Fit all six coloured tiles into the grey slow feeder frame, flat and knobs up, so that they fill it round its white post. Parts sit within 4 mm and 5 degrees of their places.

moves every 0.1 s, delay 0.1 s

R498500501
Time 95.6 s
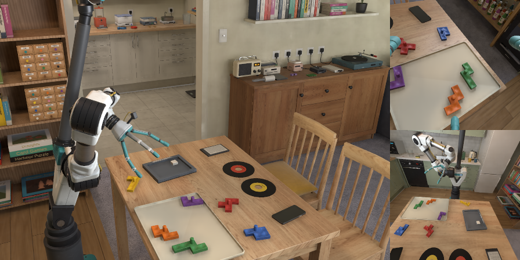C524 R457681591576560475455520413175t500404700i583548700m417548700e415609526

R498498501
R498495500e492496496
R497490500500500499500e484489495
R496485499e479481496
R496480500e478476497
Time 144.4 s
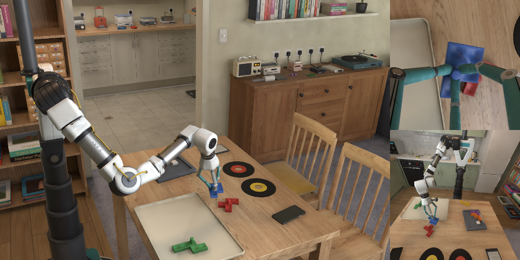C524 R516736629511594531599494484011t500489699i510506699m489506699e433684555

R464500543499455501500
R464499544499455500500
R463499545500455500500
R463499546500455500500
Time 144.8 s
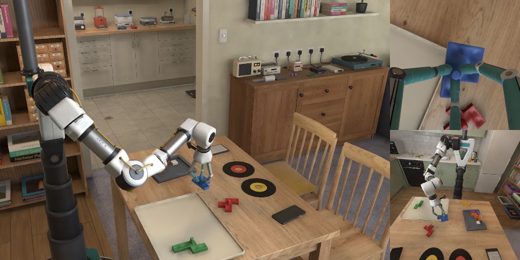C524 R503736644493595531592494538011t500489699i510506699m489506699e438681562

R462499547499455500500
R460499549499455499500
R458499551499455499500
R456499553500456499500
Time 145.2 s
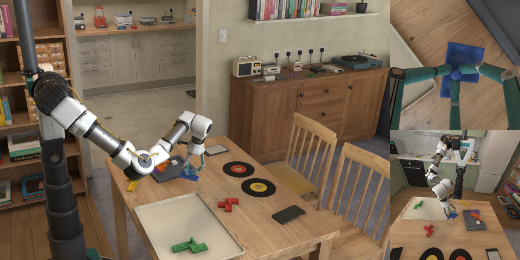C524 R489736659478595522558495581011t500489699i510506699m489506699e444677575

R455500554500457499500
R455502553500461499500
R458503549500466499500t500512496i484490493m518490492
R464506541500473499500
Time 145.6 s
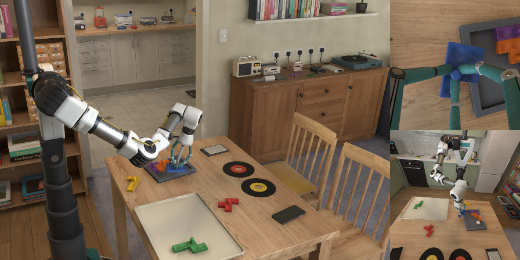C524 R473736677471595508510494599011t500489699i510506699m489506699e445673593

R471509532501480499500
R481512521501488500500
R489513511
R496510504
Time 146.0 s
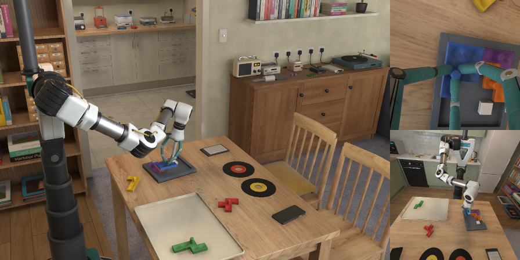C524 R462739689471596500482494598011t500489699i510506699m489507699e442671606

hold
hold
R499500500500500499500
hold
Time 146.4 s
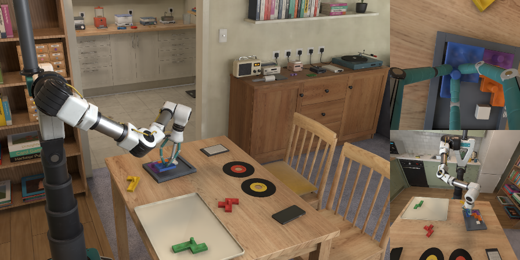C524 R462741690470595500481494598011t500489699i510506699m489506699e442671607

hold
hold
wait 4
R498501500
R498503500500500499500
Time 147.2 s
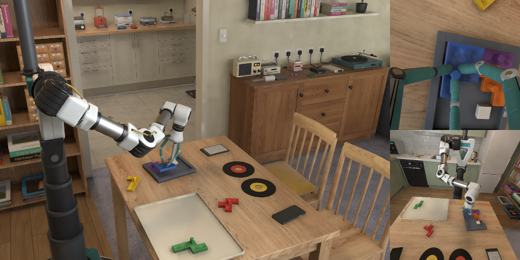C524 R462742690471596500481494598011t500489699i510506699m489506699e442671607

R498505500500500498500
R498506500
R499506501
R499506501
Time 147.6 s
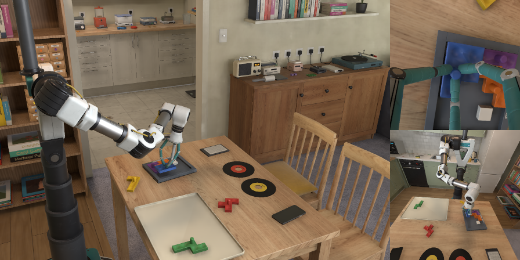C524 R462743690472596500481494598011t500489699i510506699m489506699e441672607

R499506501
R498505500
R498505500
R499506500
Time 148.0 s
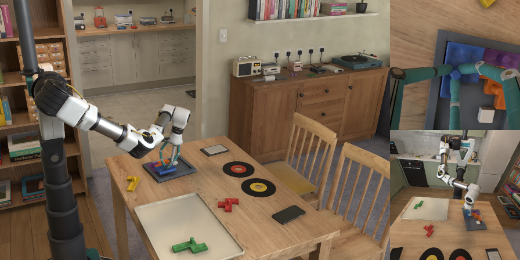C524 R462745690472596500481494598011t500489699i510506699m489506699e441673607

R499506500
R499506500
R499506500
R499506500
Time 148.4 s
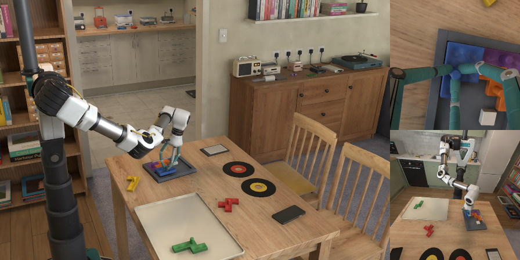C524 R462748690472596500481494598011t500489699i510506699m489506699e440673607

R498506500
R497506500
R497506500
R497506499
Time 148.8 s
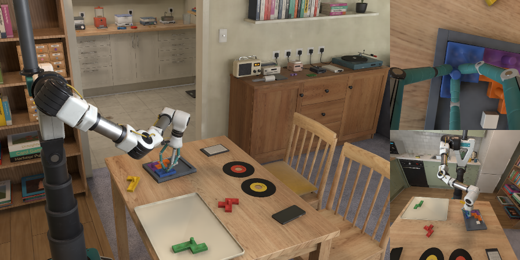C524 R461750690472596500481494598011t500489699i510506699m489506699e440673608

R498506499t499511497i483491493m519489492
R498506499
R498505500
hold
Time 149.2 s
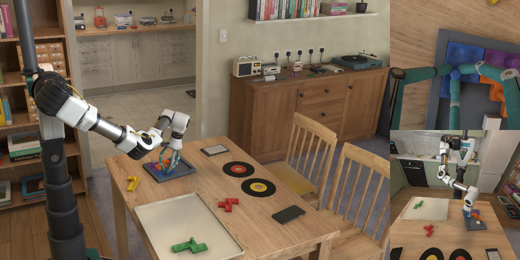C524 R461752690473596500481494598011t500489699i510506699m489506699e439674608

hold
Rt499509497i487493495m514492494
R499499500t500503499i496498498m505497498
R499497500t500499500i501500500m499500500
R499493500t500499500i501501500m499501500
R499485500500501500500t500498500i501501500m499501500
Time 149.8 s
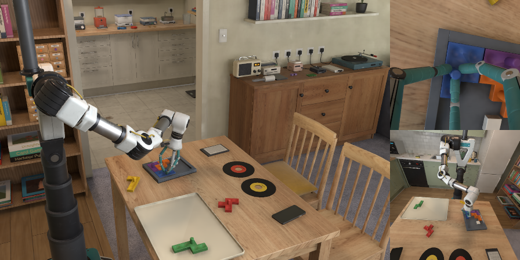C524 R461752690473596500481494598013t500488699i511507699m488507699e439674608

R499476499501501500500t500498500i502501500m499501500
R500468493502504500500t500494500i504502500m496502500
R503463483504506499500t500494500i505503500e512501467
R506465466506510499500i504502500m497502500
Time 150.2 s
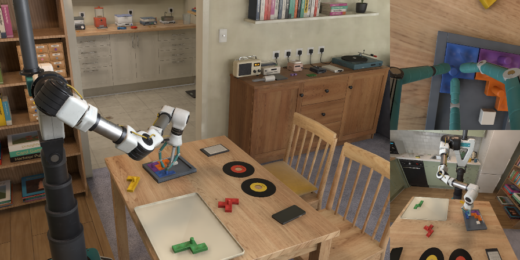C524 R461745689473596502483493598019t500484700i513508699m486508700e440674605

R510469451508513498500
R513479437509516497500
R514487429510517495500
R514494425510519492500
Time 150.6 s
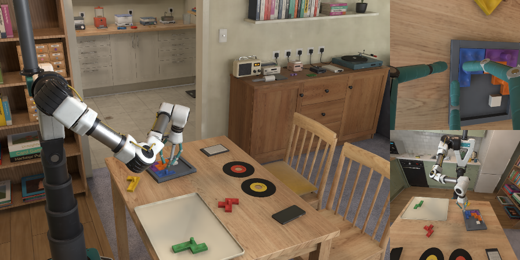C524 R465734675477596514497485599027t500480699i517510699m483510700e443678582

R513497425508520489500
R513499426505522487500
R513500428503522486500
R512500429499523485500
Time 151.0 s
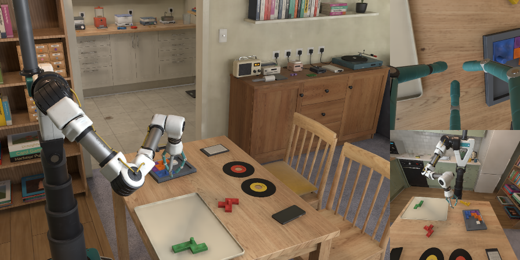C524 R471732649494596528518473595027t500480699i517510699m483510700e434681549

R512500430496523484500
R512500431492523485500
R514500432489524487500
R515500432486524490500
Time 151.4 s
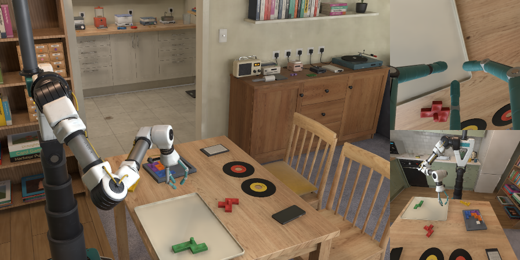C524 R478732624519595523539471587027t500480699i517510699m483510700e423678526

R516500433484523493500
R517499433483522497500
R517500433483522501500
R518500433484521504500
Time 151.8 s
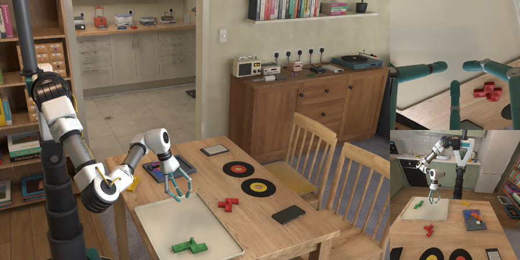C524 R484732598532595499560481578027t500480699i517510699m483510700e420674518

R518501434486520506500
R517502438489517507500
R515504445492514507500
R512507454494511506500
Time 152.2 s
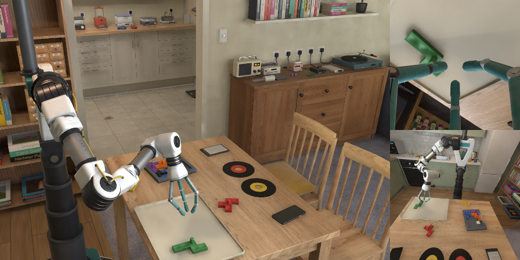C524 R490733573523595477578497563027t500480699i517510699m483510700e421669516

R510508464496508505500
R506511476497505503500
R503511486498503502500
R500508494
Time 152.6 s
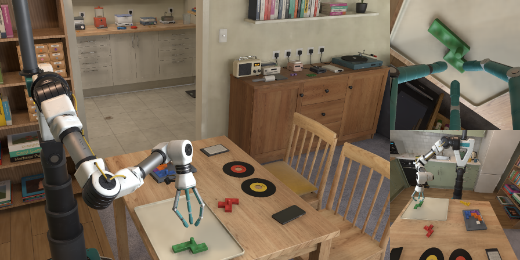C524 R494736558513594470584506554027t500480699i517510699m483510700e422667514

hold
hold
R499500501
hold
hold
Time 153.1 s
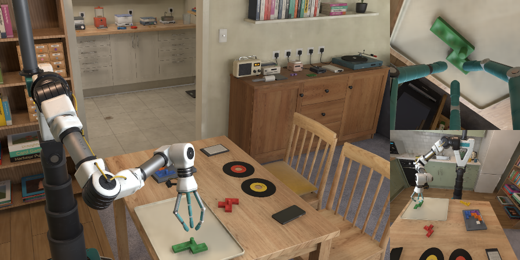C524 R494738557512594468585507553027t500480699i517510699m483510700e422667514

hold
R499510501
R499521502
R499531502
R499534501
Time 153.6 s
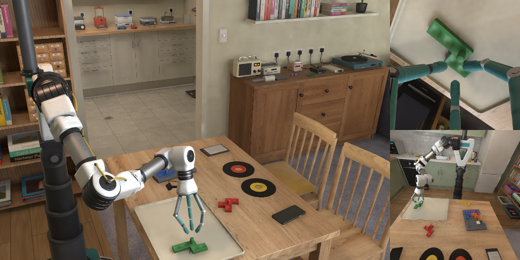C524 R494742557512594469585507553027t500480699i517510699m483510700e422668515

R498529501
R498522501
R499512501
R499505500
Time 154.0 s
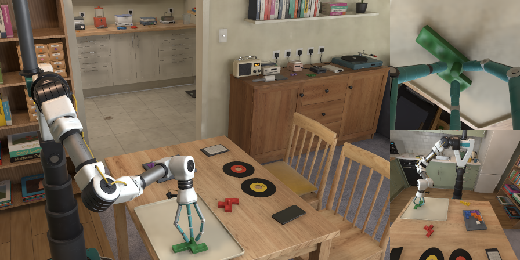C524 R494752557512594468585507553027t500480699i517510699m483510700e420672517

hold
hold
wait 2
Rt500503500i498498500m502498500
Rt500505500i496497500m504497500
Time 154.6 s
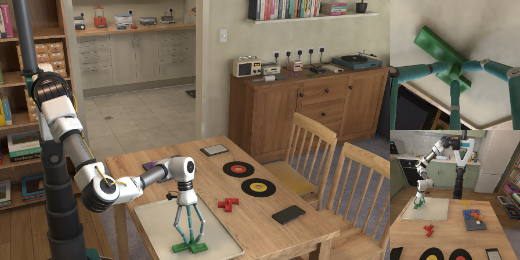C524 R494753557512594468585507553027t500480699i517510699m483510700e420672517

Rt500505500m504497500
Rt500505500i496498500m505498500
Rt500505500i496498500m505498500
Rt500505500i496498500m505498500
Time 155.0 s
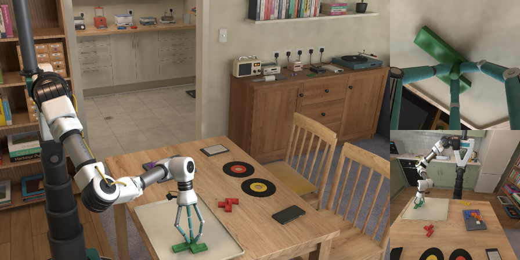C524 R494753557512594468585507553015t500486700i513507700m488507700e420672517

Rt500502499i498499499m502499499
R499499501t500506497i492495496m508495496
R499498501t500511495i485491493m514491493
R499494501t500514495i482490493m517489492
R499490500i483490493
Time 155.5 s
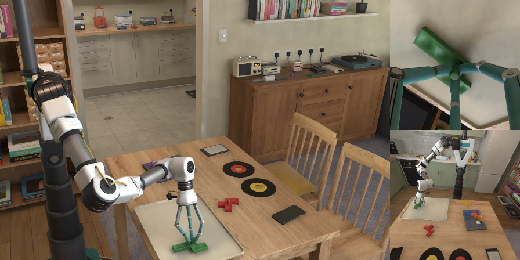C524 R494752557512594468585507553011t500488699i511506699m490506699e420672517

R499485500m516490493
R499482500
R499481501
R499481501
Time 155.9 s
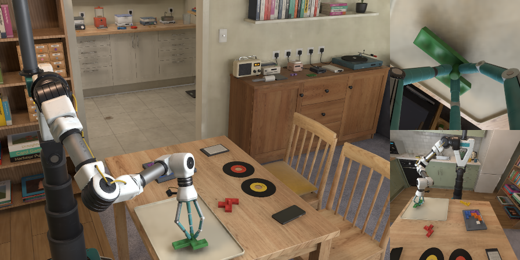C524 R494747557512594468585507553011t500489699i511506699m490506699e420671516

R499484501
R499487500
R499492500
hold
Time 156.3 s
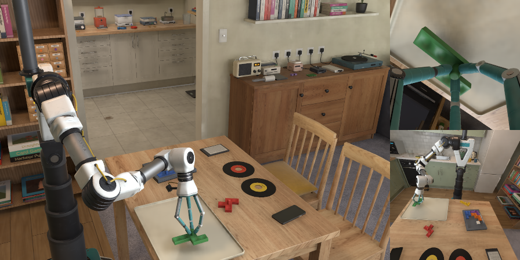C524 R495742557512594469585507553011t500489699i511506699m490506699e421669515

hold
hold
R497493505500498500500
R496486511500495500500
R495483523500489500500
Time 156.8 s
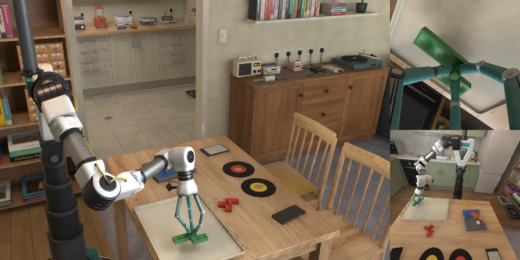C524 R494741557512594469584507553011t500489699i511506699m490506699e422669515

R493486535500482500500
R491490548500475500500
R489493557501468501500
R487496562501463501500i485489493
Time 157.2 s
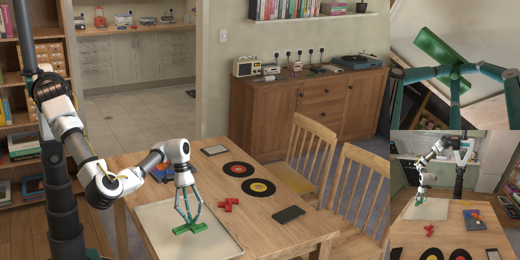C524 R493736568518594472573507568011t500489699i511506699m490506699e424669517

R487498563501459501500
R488499562500458500500
R489499560500457500500
R489500557500457501500
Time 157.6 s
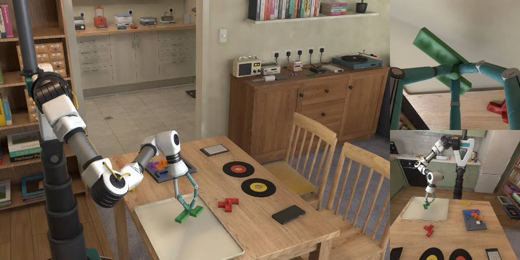C524 R490735591528595483533507594011t500489699i511506699m490506699e427671523

R490499555501457501500
R490499553501457501500
R491499552501457501500
R491500552500457501500
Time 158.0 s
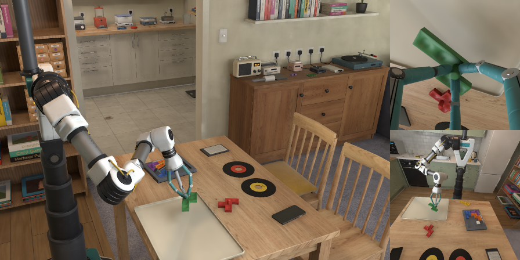C524 R487735611531595499481507598011t500489699i511506699m490506699e431671528

R492500552500457500500
R492500552500457500500
R493499552500457500500
R493499552500457501500m515489493
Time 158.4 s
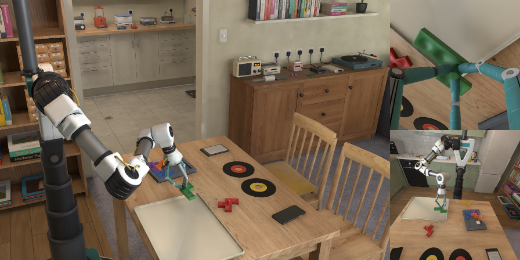C524 R484736631527595514435507575011t500489699i511506699m490506699e437671534

R493499554500457500500
R493499555500457500500
R493499556500456500500
R493499558500456500500
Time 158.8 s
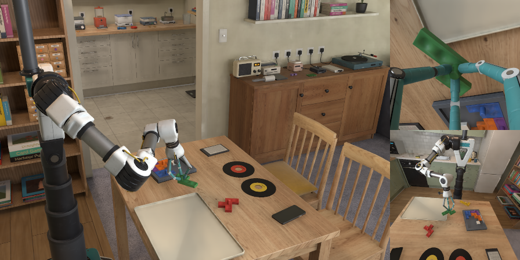C524 R482736650516595525406507533011t500488699i511506699m490506699e444669545

R493499561500457500500
R492499564500458500500
R491500566500459500500
R491502564500463499500
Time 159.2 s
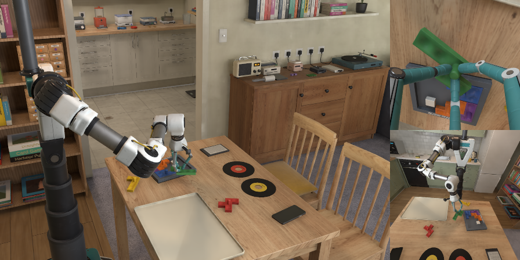C524 R479736671501596529402506481011t500488699i511506699m490506699e451666563

R492504559500468499500
R493506548500475499500
R494508538500481499500
R496512524500489499500
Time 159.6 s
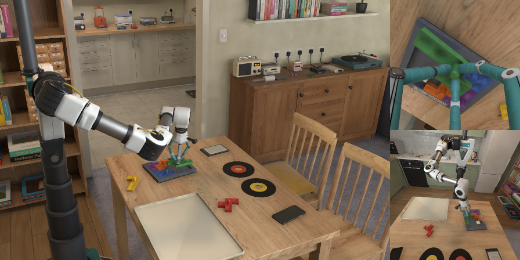C524 R475737692489596527418506443011t500488699i511506699m490506699e454662586

R497512512i484491494m515488493
R499509504
hold
hold
